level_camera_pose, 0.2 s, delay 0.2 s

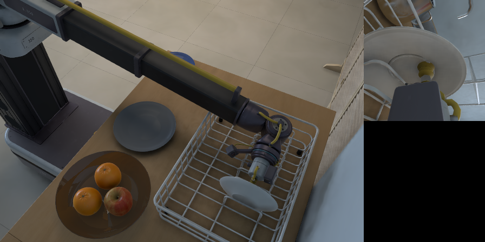R 151 684 298, -48 16 -86, -23 -97 -5, 0. Camera 809, 0 80 61, 100 0 0
R538671325452516414477403495000

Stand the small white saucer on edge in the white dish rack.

R538672325452516414477403494000
